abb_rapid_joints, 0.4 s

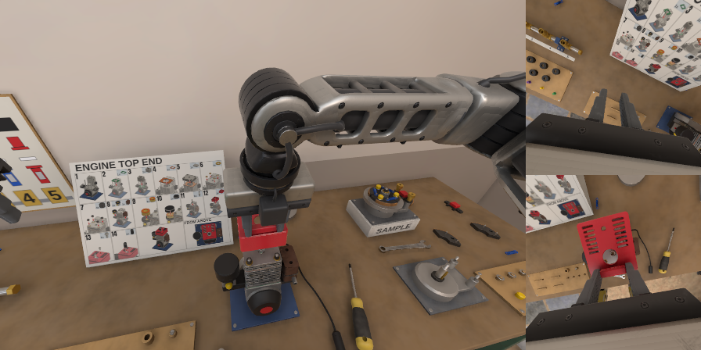R joints 104 28 -86 121 -87 93 92, 357 -52 285, 21 1 -98, 3 -100 0, 43. L joints 100 76 -78 116 -94 100 -126, 411 361 317, 27 11 -96, 27 -96 -3, 24. Torso joints 450. Base. Camera 128 -14 543, 82 -13 -55, -16 -99 0
T_ROB_R: MoveAbsJ [103.6,27.5,-85.5,121.0,-86.5,93.1,91.8], vmax, fine, tool0;
T_ROB_R: g_MoveTo 43.1;
T_ROB_L: MoveAbsJ [99.7,76.0,-78.0,116.0,-93.6,100.0,-126.4], vmax, fine, tool0;
T_ROB_L: g_MoveTo 23.5;
Set_torso [449.9];
Set_base [0.0,0.0,0.0];

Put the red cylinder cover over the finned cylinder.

T_ROB_R: MoveAbsJ [100.4,27.3,-88.7,122.6,-91.2,91.1,93.3], vmax, fine, tool0;
T_ROB_R: g_MoveTo 33.2;
